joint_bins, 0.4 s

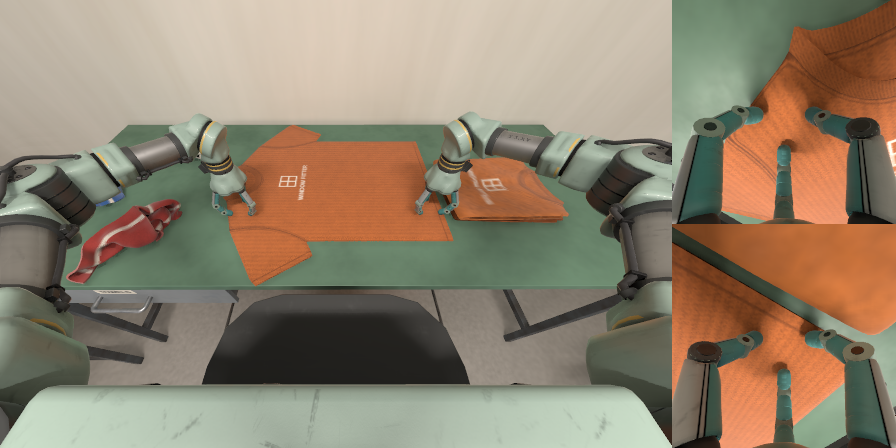R joints 89 42 -101 81 -117 93 12, 566 -288 821, 0 0 -100, -100 0 0, 55, tips 0 -36 146, 31 18 147, -31 18 147. L joints 82 43 -90 81 -126 101 8, 563 291 818, -1 0 -100, 100 0 -1, 55, tips 0 36 147, 31 -18 146, -31 -18 146. Torso joints 305. Base. Head 0 52. Camera 102 0 1333, 61 0 -79, 0 -100 0

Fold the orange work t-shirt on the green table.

126 127 128 126 128 126 128 99 128 128 128 128 128 128 128 128 128 127 128 128 128 128 127 129 99 128 128 128 128 128 128 128 128 128 128 128 128 128 128 128
